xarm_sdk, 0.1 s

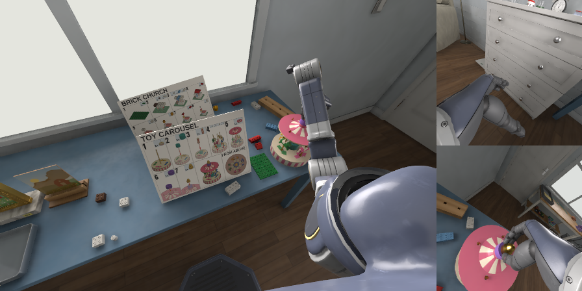R 476 -575 1003, 1 -1 -100, -3 -100 0, 20, tips 13 28 124, 24 60 125, 8 66 126, -10 43 56, -22 42 51. L 46 438 629, 37 67 -64, 87 -49 0, 96, tips 15 12 123, 21 -106 124, 4 -106 125, -13 -107 122, -28 -104 102. Base. Head -22 50. Camera 105 -30 1463, 59 -24 -77, -37 -93 0
right.set_servo_cartesian([476.1, -575.2, 1002.8, 179.7, -0.3, -1.5])
right.set_gripper_position(175)
right.move_thumb(13.1, 28.2, 123.7)
right.move_index(24.1, 60.4, 124.6)
right.move_middle(7.6, 65.6, 126.1)
right.move_ring(-9.7, 43.4, 55.6)
right.move_little(-22.0, 42.0, 50.9)
left.set_servo_cartesian([45.8, 437.7, 629.1, -180.0, -49.9, 60.7])
left.set_gripper_position(850)
left.move_thumb(15.0, 12.0, 123.1)
left.move_index(21.1, -105.7, 124.2)
left.move_middle(4.0, -106.2, 125.3)
left.move_ring(-12.6, -106.9, 121.5)
left.move_little(-28.2, -104.4, 102.2)
base.move(0.0, 0.0, 0.0)
head.move(-21.7, 50.1)

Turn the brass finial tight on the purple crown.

right.set_servo_cartesian([473.9, -575.2, 1003.3, 179.9, -0.1, -2.0])
right.set_gripper_position(168)
right.move_thumb(12.5, 27.2, 123.8)
right.move_index(24.1, 61.5, 124.6)
right.move_middle(7.6, 66.7, 126.6)
right.move_ring(-9.8, 43.6, 55.4)
right.move_little(-21.4, 41.2, 51.5)
left.set_servo_cartesian([45.4, 437.8, 629.0, -180.1, -49.9, 60.8])
base.move(0.0, -0.1, 0.0)
